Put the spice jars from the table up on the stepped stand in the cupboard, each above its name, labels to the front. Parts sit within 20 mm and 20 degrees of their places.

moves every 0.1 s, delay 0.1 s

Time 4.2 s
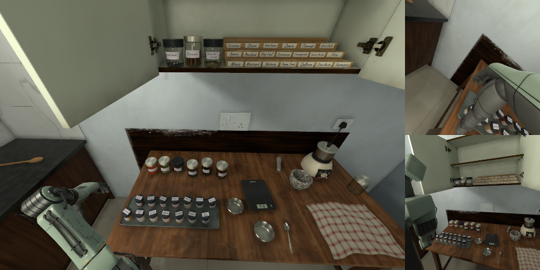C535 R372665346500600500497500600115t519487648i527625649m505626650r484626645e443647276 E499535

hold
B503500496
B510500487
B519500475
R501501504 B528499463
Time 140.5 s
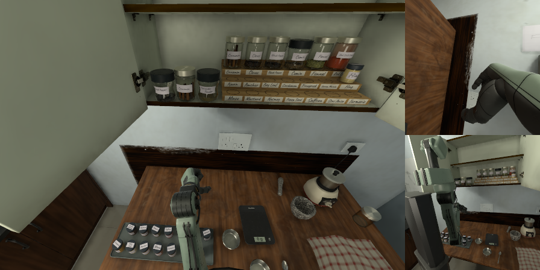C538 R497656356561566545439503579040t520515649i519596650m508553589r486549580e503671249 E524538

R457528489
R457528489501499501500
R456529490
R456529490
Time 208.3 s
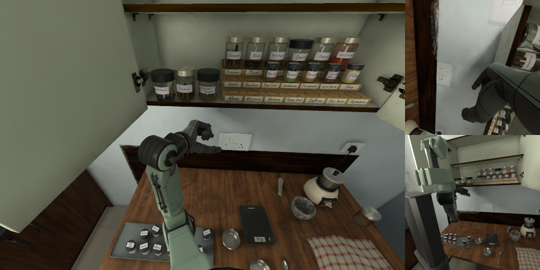C538 R509595358582549529469495595037t519517649i519595650m508553589r487548580e479648300 E524538

R473544490497497505500
R473543489497496506500
R474543488497495506500
R474543487498495506500
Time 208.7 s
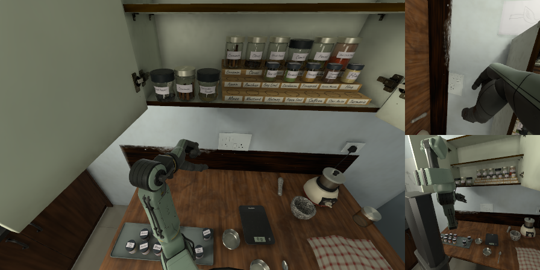C538 R496614354577556530465498594037t519517649i519595650m508553589r487548580e481659283 E524538

R474543486498495506500
R474543485498494507500
R474542484499493507500
R474542483499492507500
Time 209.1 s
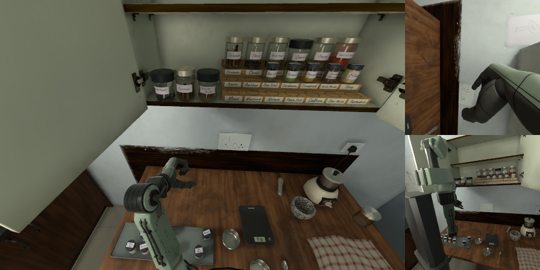C538 R484634348569564534458497591037t519517649i519595650m508553589r487548580e487667265 E524538

R474542483499492508500
R475542483499492508500
R474542483499492508500
R473542483499492508500
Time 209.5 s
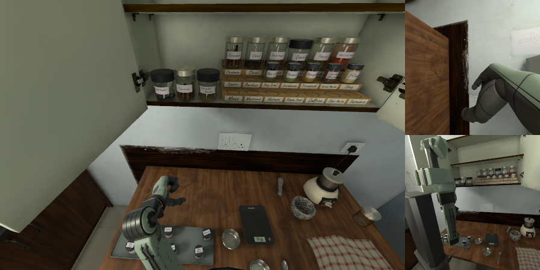C538 R472653341558571541448493585037t519517649i519595650m508553589r487548580e499671248 E524538

R474542484499492508500
R474542484499492508500
R473541484499492509500
R473541484499492509500
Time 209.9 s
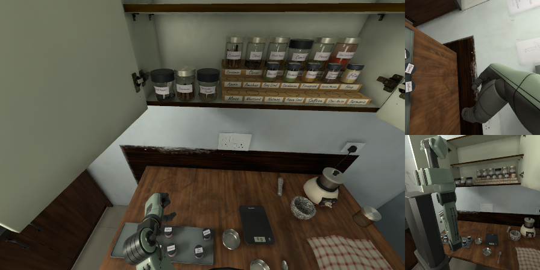C538 R460671334544577546440488579037t519517649i519595650m508553589r487548580e511671236 E524538

R473542484500492508500
R473543484500492508500
R473543484500492508500
R473542485500492508500
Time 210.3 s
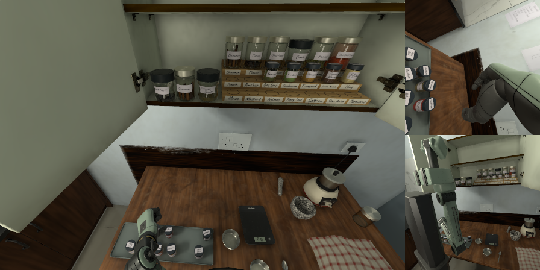C538 R447690326530582549433481572037t519517649i519595650m508553589r487548580e521669230 E524538

R473542486499492508500
R473542486499492508500
R473542486500493508500
R476539488500493507500
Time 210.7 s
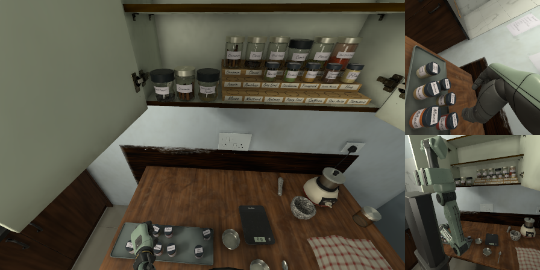C538 R435709320515585551428474564037t519517649i519595650m508553589r487548580e525669229 E524538

R479535491500494506500
R484529494500495505500
R488522496500496504500
R493511498
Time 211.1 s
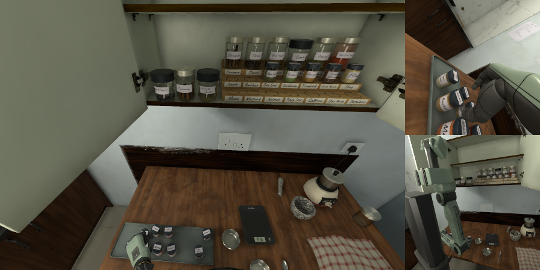C538 R426725315503585552426467558037t519517649i519595650m508553589r487548580e524669231 E524538

R497503499
hold
hold
hold
hold
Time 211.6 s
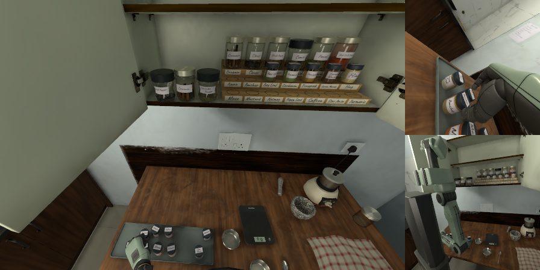C538 R424728314501585552425466557037t519517649i519595650m508553589r487548580e524669231 E524538

R500499501
hold
hold
hold
R499505500500501500500t500497500i500503500
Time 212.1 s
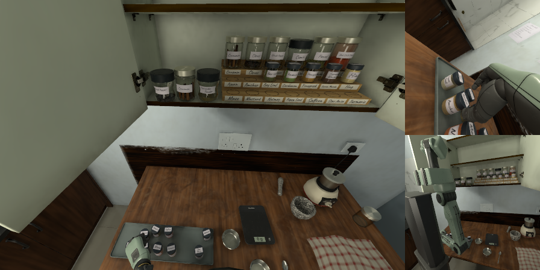C538 R424728314501585552425466557037t519517649i519595650m508553589r487548580e524669231 E524538

R499511500500502500500t500496500i500504500
R499515500
R500517500500501500500
R501515499
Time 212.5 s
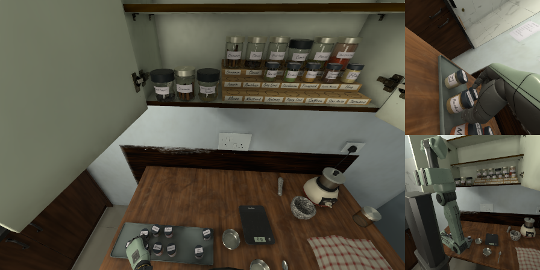C538 R423733314502585552426466558043t519514649i519599650m508553589r487548580e522670232 E524538

R501511499
R500505500
hold
R500500500
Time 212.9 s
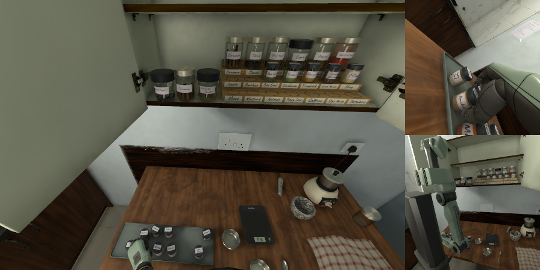C538 R424737314502585552427466559043t519513649i519599650m508553589r487548580e521670233 E524538

R500500500
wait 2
Rt500504500i500497500
Rt500508500i500493500
Rt500511500i500490500
Rt500505500i500494500
Rt501510499i501490499m500500499r500500499
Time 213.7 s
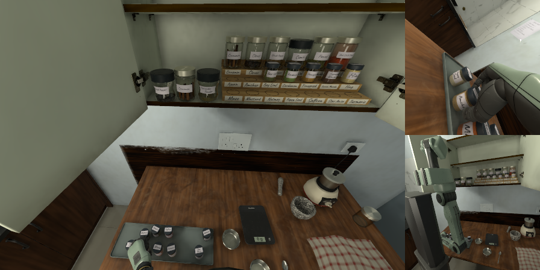C538 R424737314502585552427466559033t519520649i519592650m508553589r487548580e521670233 E524538

Rt502523495i503477495m500500496r500500497
Rt504538489i506463489r500500496
Rt504539487i506462487m500500496
Rt504538488i506463488m500500496r500500497
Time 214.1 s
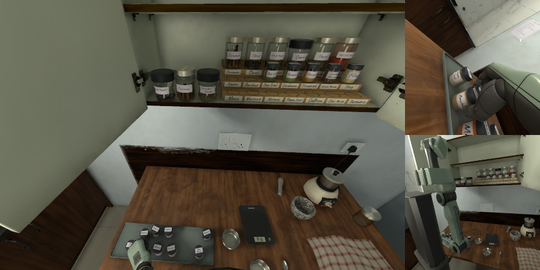C538 R424737314502585552427466559026t520525648i520587650m508553586r487548577e521670233 E524538

Rt503534490i505467490m500500496r500500497
Rt502529493i504472493m500500496r500500497
Rt501523495i503478495m500500496r500501497
Rt501517497i503483497r500501497
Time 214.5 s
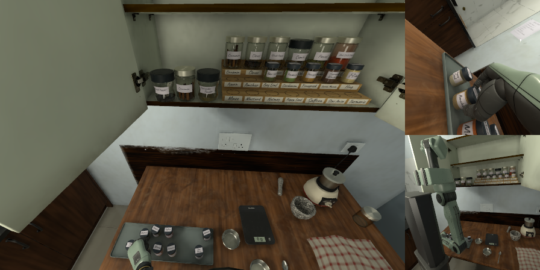C538 R424736314502585552427466559025t520525648i519587650m508553581r487548573e521670233 E524538

Rt501513498i502487498m500500497r500501497
R500499500t501510499i502491499m500501497r500501497
R500492500
R500484500t501512498i501489498r500501498
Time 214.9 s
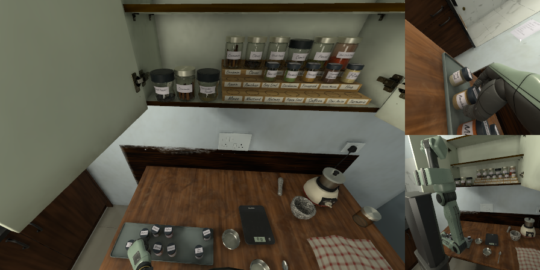C538 R424736314502585552427466559027t519524649i520588650m508553577r487550569e521670233 E524538

R502474500t501513498i501488498r500502499
R504467500
R507463501500501500500t500514497
R510460504500502500500
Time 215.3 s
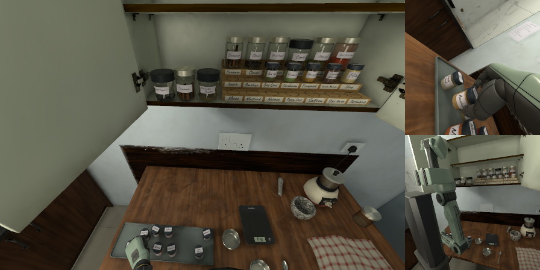C538 R424726314502585552427466559027t520524649i520588650m508554576r487552568e524669231 E524538

R515457508500502500500t500513497
R520454513500502500500t501514497i502487497
R523454517501503500500t501515497i502485497
R526456520501503499500t501518497i502483497
